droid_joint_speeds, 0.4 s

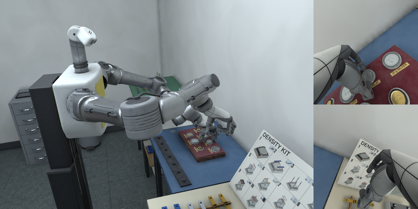R joints 84 76 -75 109 -111 68 -116, 621 -266 293, 0 0 -100, 99 -11 0, 30, tips 14 19 122, 16 83 123, 7 47 80, -11 43 71. L joints 58 37 -81 101 24 -77 95, 673 92 43, 2 2 -100, -99 -15 -3, 18, tips 16 -27 123, 18 -74 124, 7 -48 72, -11 -45 64. Torso joints 776. Base. Camera 335 -1167 851, 4 91 -40, 100 -7 -6

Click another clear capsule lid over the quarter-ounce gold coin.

[0.00, 0.00, 0.00, 0.00, 0.00, 0.00, 0.00, 0.71, 0.000, 0.000, 0.000, 0.000, 0.000, 0.000, 0.000, 0.000, 0.000, 0.000, 0.000, 0.000, 0.00, 0.23, 0.07, 0.22, 0.07, -0.03, -0.01, 0.79, 0.000, 0.006, 0.000, 0.000, -0.007, 0.000, 0.000, 0.003, 0.014, 0.000, 0.002, 0.012, -0.002, 0.000, 0.000, 0.000]
